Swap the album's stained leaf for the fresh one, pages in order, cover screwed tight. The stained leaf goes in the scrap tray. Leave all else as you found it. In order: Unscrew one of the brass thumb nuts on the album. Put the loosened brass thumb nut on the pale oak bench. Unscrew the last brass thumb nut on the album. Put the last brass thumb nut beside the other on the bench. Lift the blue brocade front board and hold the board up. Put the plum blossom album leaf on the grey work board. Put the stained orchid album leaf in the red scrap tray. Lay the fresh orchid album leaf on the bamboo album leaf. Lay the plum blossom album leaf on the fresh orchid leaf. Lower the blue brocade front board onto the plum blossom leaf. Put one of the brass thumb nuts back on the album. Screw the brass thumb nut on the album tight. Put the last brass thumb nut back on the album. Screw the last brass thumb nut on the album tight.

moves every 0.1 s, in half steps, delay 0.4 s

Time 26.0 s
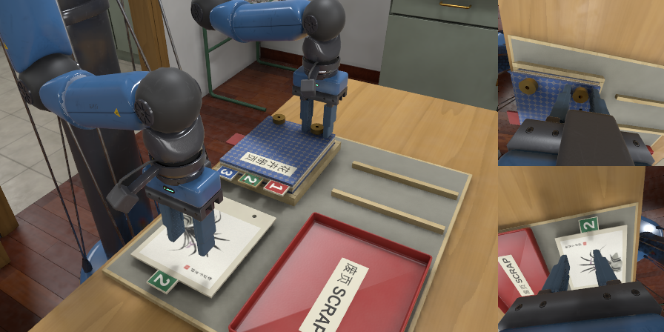C537 R476621364500600500415500553045e417580415 L531627446500600500572500430037e477580504

L500498500500612500500
L500498500500612500500
L500500500500612500500
L500500500500612500500
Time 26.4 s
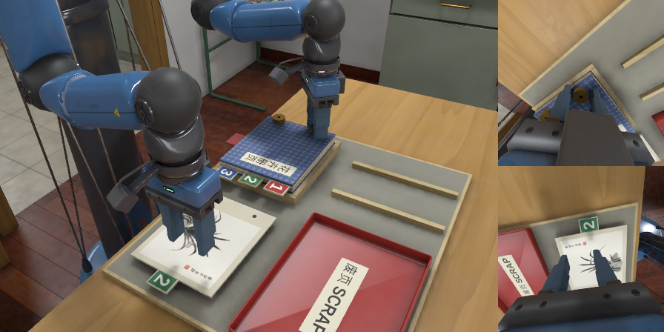C537 R476621364500600500415500553045e417580415 L531627446500600501496501400037e477580504

L498500499502612501500
L500500500502610501500
L500500500500612500500
L500498500500612500500
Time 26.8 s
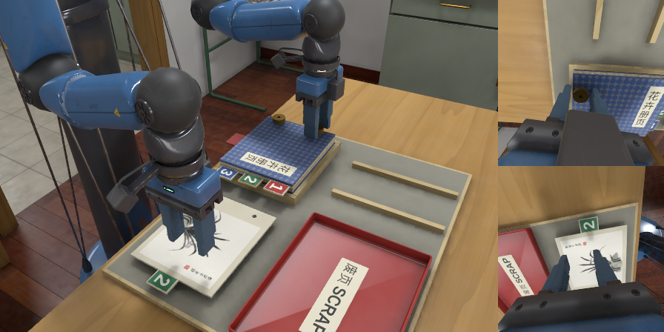C537 R476621364500600500415500553045e417580415 L531627446501600500422500437037e477580504

L500498500500612500500
L500500500500612500500
L500500500500610500500
L499500502500612500500
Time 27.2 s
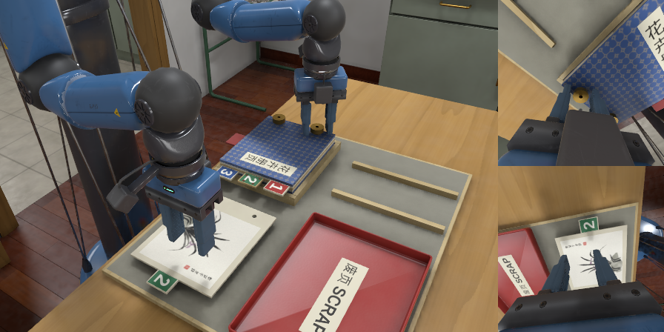C537 R476621364500600500415500553045e417580415 L531627446500600500401500517037e477580504

L500500500500612500500
L500500500502612501500
L500498500500604500482
L500498500500564500500
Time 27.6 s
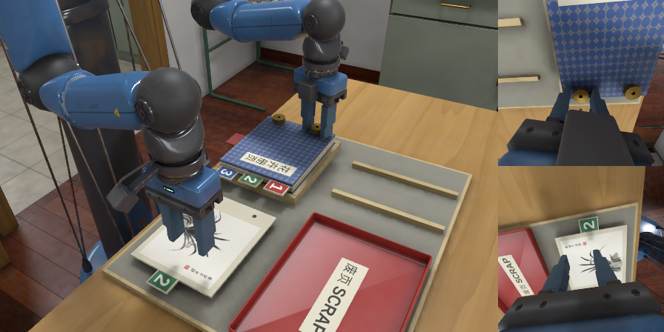C537 R476621364500600500415500553045e417580415 L531627446500600500447500585037e477580504

L500500500500522500500
hold
hold
hold
